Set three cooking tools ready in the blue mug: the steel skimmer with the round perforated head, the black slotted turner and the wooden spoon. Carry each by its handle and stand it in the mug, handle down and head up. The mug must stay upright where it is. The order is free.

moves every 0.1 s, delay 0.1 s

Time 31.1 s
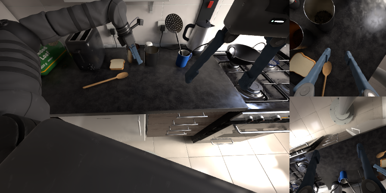C555 R547553297500600500401500516124e622514272 L487599383527596508543496410049e399543334

L429519478491502524500
L431519477490501524500
L433518478490501524500
L437517478490501525500
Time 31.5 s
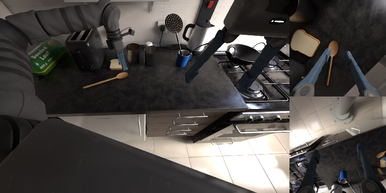C555 R547553297500600500401500516124e622514272 L465605376503600498542497409049e394539331

L441516480490501525500
L449515482490502525500
L457515485491501524500
L468514489492501521500
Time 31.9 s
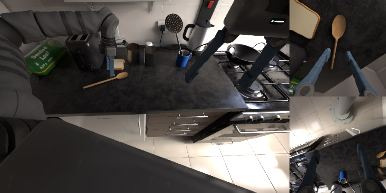C555 R547553297500600500401500516124e622514272 L446610369477597488542498409049e393536330

L479512493494501516500
L489508497
L495504498498500505500
hold
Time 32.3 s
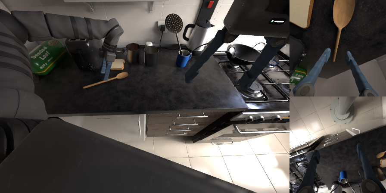C555 R547553297500600500401500516124e622514272 L438614366459589481541499409049e398534333

L499501500500500501500
L500500500
hold
L500503501500500500490
L500508504
